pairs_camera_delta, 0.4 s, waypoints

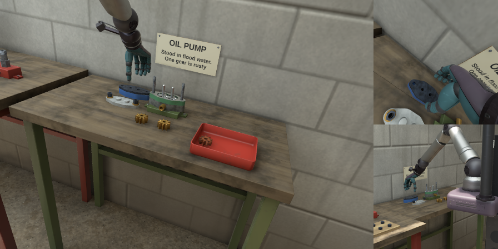R -204 -194 930, -14 87 48, 23 -44 87, 71, tips 15 4 124, 21 90 125, 4 90 126, -13 91 122, -28 92 108. Base. Camera 389, 14 -87 -47

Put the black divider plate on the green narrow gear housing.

position x=-8 y=+51 z=+28 grip=+1 thumb thumb_x=+0 thumb_y=+0 thumb_z=+0 index index_x=+0 index_y=+0 index_z=+0 middle middle_x=+0 middle_y=+1 middle_z=+0 ring ring_x=+0 ring_y=+1 ring_z=+0 little little_x=+0 little_y=-1 little_z=+0 | base forward=+0 left=+0 turn_left=+0.0
